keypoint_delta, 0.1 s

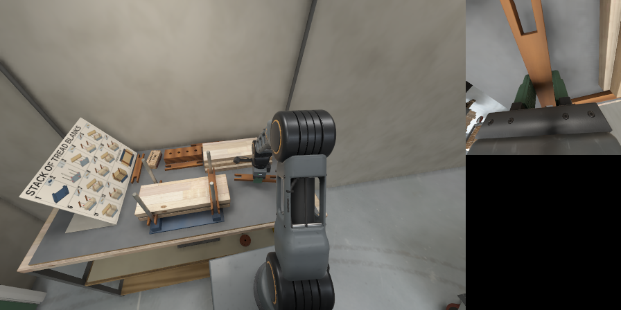R 114 652 491, 1 100 2, 6 -2 100, 31. Base. Head -12 46. Camera 727, 0 72 70, 100 0 0

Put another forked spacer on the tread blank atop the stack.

R481449501497500533499501471
